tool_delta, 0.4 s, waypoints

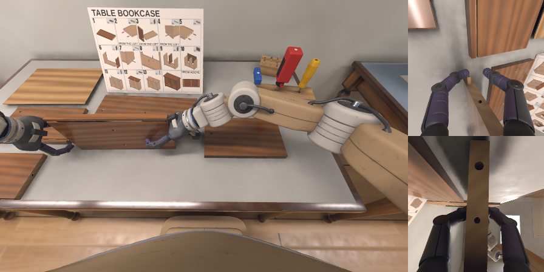R -168 416 284, -85 52 2, -2 0 -100, 10, tips 0 -12 145, 0 15 145. L -444 447 292, 10 90 42, -1 -42 91, 26, tips 0 22 146, 0 -21 146. Base. Head 1 55. Camera 481, 0 82 57, 100 0 0

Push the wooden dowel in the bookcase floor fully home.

R500500499500500500490t500536475i500449457 L501506497500500500499t500500500i500501500 B500500500
